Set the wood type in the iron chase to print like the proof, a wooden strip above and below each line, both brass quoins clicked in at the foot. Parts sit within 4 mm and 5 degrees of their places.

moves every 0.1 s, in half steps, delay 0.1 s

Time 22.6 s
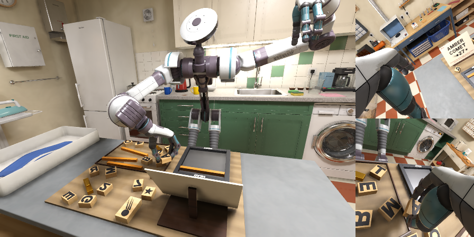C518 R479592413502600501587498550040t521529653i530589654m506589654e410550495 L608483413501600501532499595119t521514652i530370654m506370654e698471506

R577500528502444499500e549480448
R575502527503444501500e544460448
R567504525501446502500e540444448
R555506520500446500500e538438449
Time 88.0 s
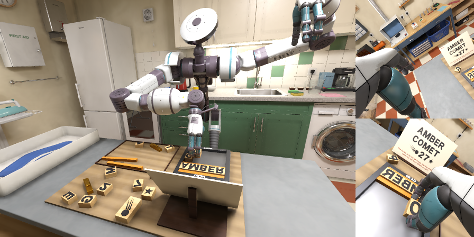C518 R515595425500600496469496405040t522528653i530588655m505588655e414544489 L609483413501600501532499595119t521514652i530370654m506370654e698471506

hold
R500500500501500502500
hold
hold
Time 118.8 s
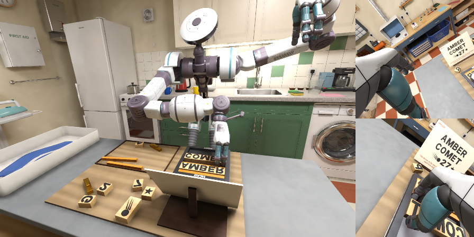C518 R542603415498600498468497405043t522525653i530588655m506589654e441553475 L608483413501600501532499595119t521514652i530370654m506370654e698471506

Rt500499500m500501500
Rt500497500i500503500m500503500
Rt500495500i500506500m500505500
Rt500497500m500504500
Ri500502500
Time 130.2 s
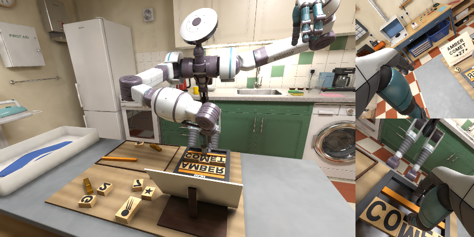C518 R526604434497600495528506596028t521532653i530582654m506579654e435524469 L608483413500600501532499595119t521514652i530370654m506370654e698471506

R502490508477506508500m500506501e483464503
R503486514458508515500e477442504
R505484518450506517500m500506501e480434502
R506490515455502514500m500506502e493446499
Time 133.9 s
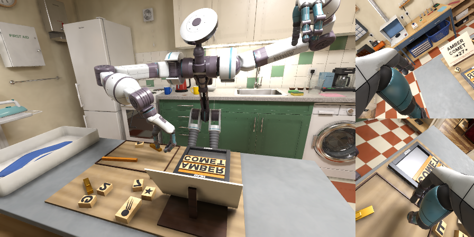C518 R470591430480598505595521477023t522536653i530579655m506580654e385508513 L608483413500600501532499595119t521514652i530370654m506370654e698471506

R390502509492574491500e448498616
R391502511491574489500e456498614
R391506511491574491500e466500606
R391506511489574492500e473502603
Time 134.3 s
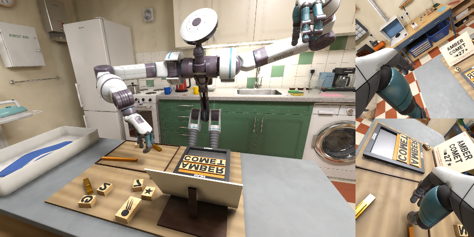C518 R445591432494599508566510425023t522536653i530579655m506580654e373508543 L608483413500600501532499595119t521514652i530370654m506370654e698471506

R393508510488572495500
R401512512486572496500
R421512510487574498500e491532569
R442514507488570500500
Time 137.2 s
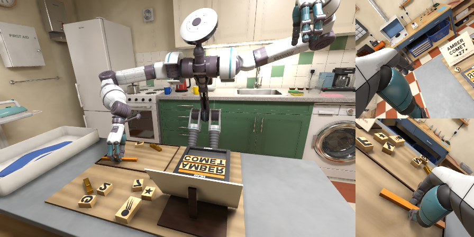C518 R417605435499600494483494402010t521542653i530571654m506573654e370519562 L608483413500600501532499595119t521514652i530370654m506370654e698471506

hold
hold
hold
R500492500
R500482500
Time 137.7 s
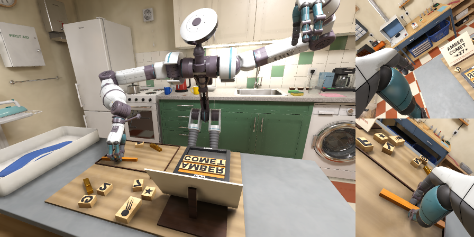C518 R417605435499600494483494402010t521542653i530571654m506573654e370519562 L608483413500600501532499595119t521514652i530370654m506370654e698471506

R500466500e497482506
R501456502e497478506
R509460500
R523476501500502500500
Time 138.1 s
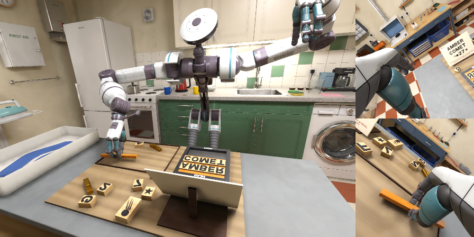C518 R417598435499600493483493402010t521542653i530571654m506573654e369516563 L608483413500600501532499595119t521514652i530370654m506370654e698471506

R547488501
R570492502500504500500
R592492501
R608492501502504499500e513512433
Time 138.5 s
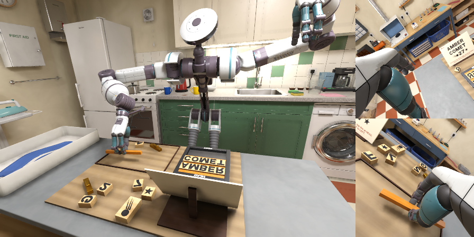C518 R428595435499600493481493402010t521542653i530571654m506573654e370518557 L608483413501600501532499595119t521514652i530370654m506370654e698471506

R613494501e517512424
R615496500500504500500e522516417
R614498503500504500500e528520411
R614498503500504500500e534520405
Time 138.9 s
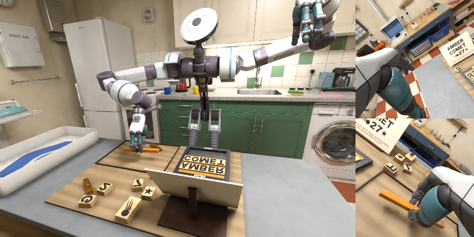C518 R452594435499600493478493403010t521542653i530571654m506573654e374521540 L608483413501600501532499595119t521514652i530370654m506370654e698471506

R613498501
R613498501501504502500
R614498503e555528398
R614500503500504500500e561524397
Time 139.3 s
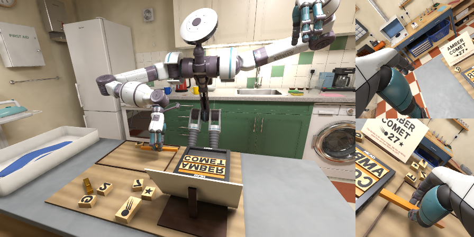C518 R475593435499600493476493403010t521542653i530571654m506573654e384526520 L608483413501600501532499595119t521514652i530370654m506370654e698470506

R613502501500504500500e568524397
R613504501e577528400
R613500501501502502500e583528403
R613502501501504502500e588530407
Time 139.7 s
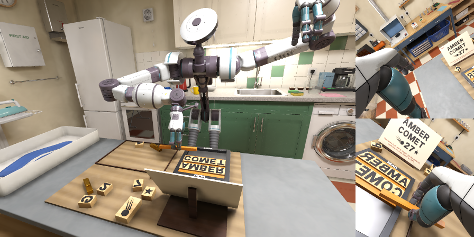C518 R496593436498600493474493404010t521542653i530571654m506573654e395530504 L608483413501600501532499595119t521514652i530370654m506370654e698470506

R611504502500504500500e594528415
R607506502500504500500e592524423
R588506501
R567506501500502500500
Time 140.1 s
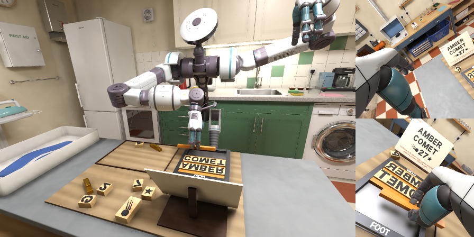C518 R521594436498600494471493405010t521542653i530571654m506573654e418537483 L608483413501600501532499595119t521514652i530370654m506370654e698470506

R541508500500502500500
R523512501500502500500
R510508501
hold
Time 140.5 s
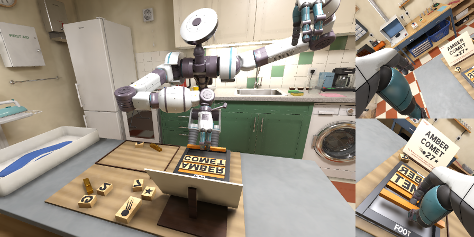C518 R529596436497600494469493405010t521542653i530571654m506573654e424540480 L608483413501600501532499595119t521514652i530370654m506370654e698471506

R500500500499500498500
hold
hold
R499506498505504504500
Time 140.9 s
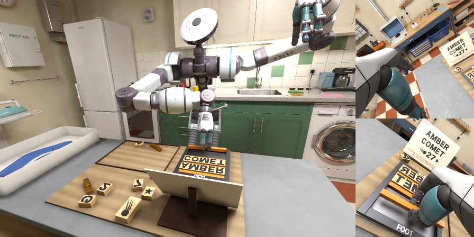C518 R529596436498600494469493405010t521542653i530571654m506573654e424541480 L608483413500600501532499595119t521514652i530370654m506370654e698471506

R498512497508506507500m501495498
R501518497507504505500e515500489
R500520500504502503500
R502514499
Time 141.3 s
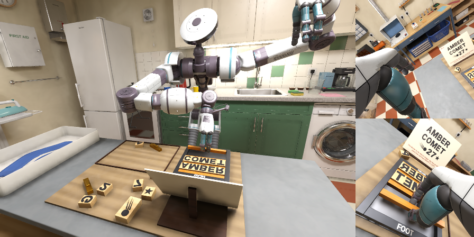C518 R529599436495600498467496406010t521542653i530571654m506573654e427541478 L608483413501600501532499595119t521514652i530370654m506370654e698471506

R503506498
R504504500499500498500
R503506501498500497500
R498512501497500495500
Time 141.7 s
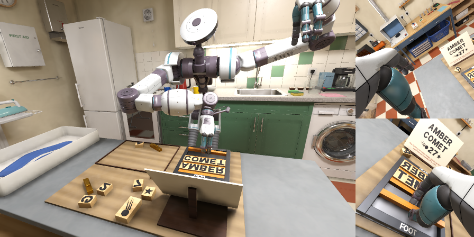C518 R529601436495600498466496406010t521542652i530571654m506573654e427543478 L608483413501600501532499595119t521514652i530370654m506370654e698471506

R497514499t502512497i500492498m500496499
R498514501500500496500t501504499i500497499m500499499
R498510501t500499500i500500499m500501500
Ri500501500
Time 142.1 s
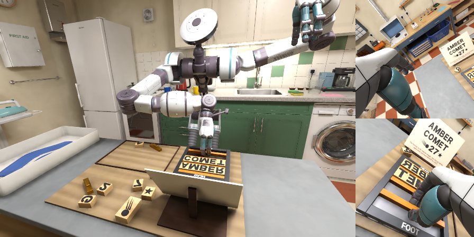C518 R529604436498600497466497406011t522541653i530572655m506573654e425545480 L608483413500600501532499595119t521514652i530370654m506370654e698471506

Ri500501500m500501500
Rt500499500i500501500m500501500
Rt500498500i500502500m500502500
R499500498502500499500t500499500i500501500m500501500
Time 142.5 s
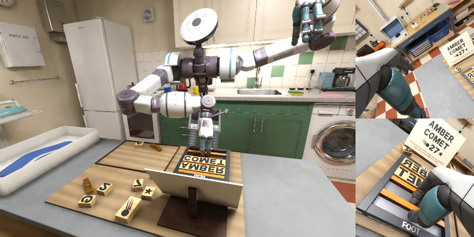C518 R529604436498600497466497406014t521540653i530574655m506575654e425545480 L608483413500600501532499595119t521514652i530370654m506370654e698471506

R497494495519496494500t500498500i500503500m500503500e489488504
R498490492537494488500t500499500i500504500m500503500
R496486489541496486500
R499490494534498488500
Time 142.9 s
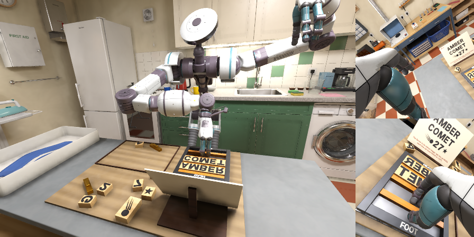C518 R529603435502599510468510406019t521538653i530577654m506578654e424543481 L608483413500600501532499595119t521514652i530370654m506370654e698471506

R503492505520500491500t500499500e495496503
R506498519
R508500526
R507502524
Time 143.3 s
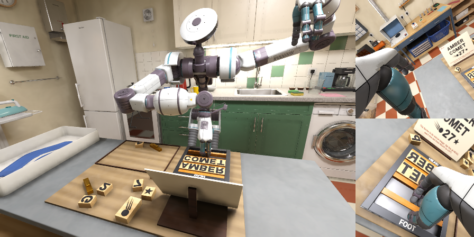C518 R530602438508596526470527409021t521537653i530579655m506579654e423543482 L608483412500600501532499595119t521514652i530370654m506370654e698471506

R504502511
R502504503
R501504497
R498502492
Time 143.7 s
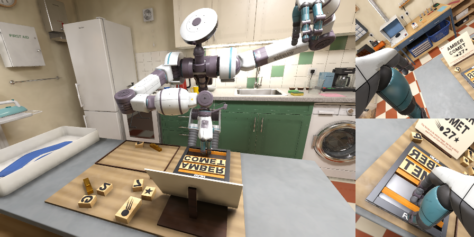C518 R531602440508596526470527409022t521537653i530579655m506579654e423544482 L608483413500600501532499595119t521514652i530370654m506370654e698471506

hold
hold
hold
R499494498
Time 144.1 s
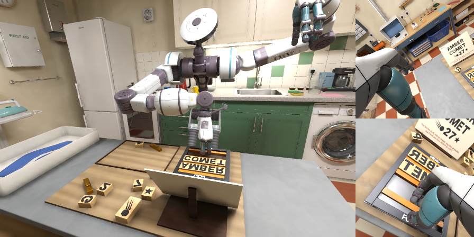C518 R530602439508596526470527409022t521537653i530579655m506579654e423544482 L608483413500600501532499595119t521514652i530370654m506370654e698471506

R498486497
R498474497
R499468498t500498500i500503500m500503500
R493468499500494500500t500494500i500506500m500506500e489476497
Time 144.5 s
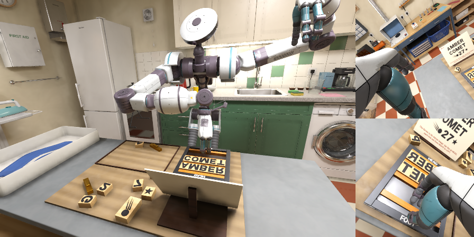C518 R530599438508596526470527409022t521537653i530579655m506579654e423543482 L608483413500600501532499595119t521514652i530370654m506370654e698471506

R481476499498486501500t500491500i500509500m500509500e478472506
R456482490497480502500t500489500i500510500m500511500e455472523
R432488481496476500500t500490500i500510500m500510500e437472540
R408492471496474500500e423472555
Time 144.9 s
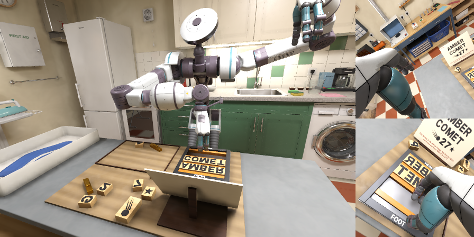C518 R524594437505597525480525405043t521526653i530590655m506590654e418538483 L609483413500600501532499595119t521514652i530370654m506370654e698471506

R396492466496474500500e420472566
R394492463496474500500e422470569
R397492464495474498500
R401494462495474498500
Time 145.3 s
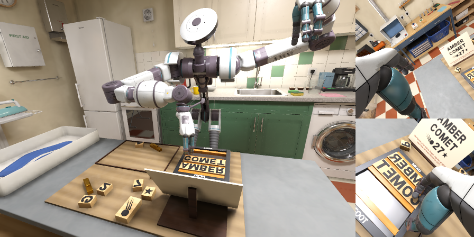C518 R503592430500598522498522402052t521522653i530595655m506594654e402532496 L608483413500600501532499595119t521514652i530370654m506370654e698471506

R402494461493474499500
R408494458493474499500
R412496458495474498500e465478545
R418496456495474498500
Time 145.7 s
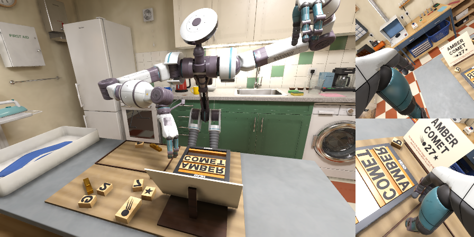C518 R481591421496598517520518404053t521522653i530595655m506594654e389527511 L608483413500600501532499595119t521514652i530370654m506370654e698471506

R424498455495476498500
R430498452495476498500
R435498449495474498500
R441500448495474498500
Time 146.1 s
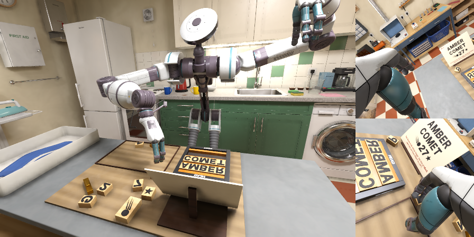C518 R467590412494599514535515407053t521522653i530595655m506594654e386525515 L608483413500600501532499595119t521514652i530370654m506370654e698471506

R447500447495474498500
R455500445495474498500e508498486
R462502441496474497500e513500479
R468502440496474497500e520506470
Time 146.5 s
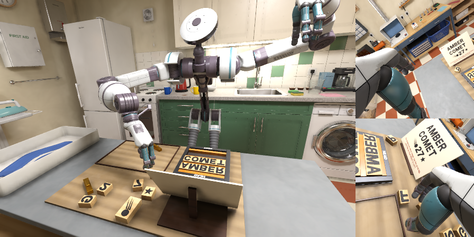C518 R457590401494599509552511415053t521522653i530595655m506594654e386525514 L608483413501600501532499595119t521514652i530370654m506370654e698471506

R472504438495474496500e524512466
R478502437494474497500
R483504436495474498500
R488506433496474497500
